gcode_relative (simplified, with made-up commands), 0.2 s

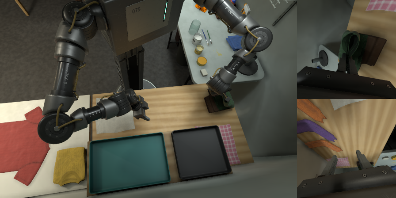R 391 -151 992, 31 37 -87, -89 44 -13, 59. L 515 352 937, 26 56 -79, -26 -74 -62, 6. Base. Camera 596 -316 1831, -30 24 -92, 52 85 5

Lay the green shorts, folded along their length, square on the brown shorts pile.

T2 G91 G1 X-3.4 Y-8.5 Z-12.1 A3.7 B-1.7 C-0.1 S5.8
